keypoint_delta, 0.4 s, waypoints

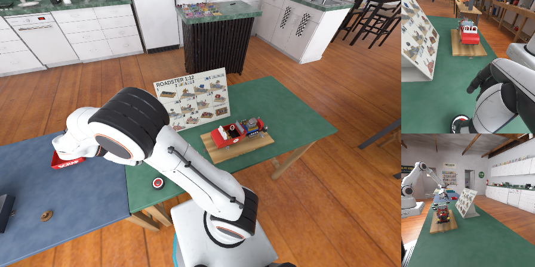R -287 653 410, 5 89 44, 100 -1 -7, 45, tips 21 20 177, 21 112 178, 9 62 106, -14 57 94, -31 55 85. Base. Camera 733, 0 79 61, 100 0 0

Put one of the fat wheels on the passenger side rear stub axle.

R475523493485497501494498510t500500500i500500500m500500500r500500500l500500500 B500500500
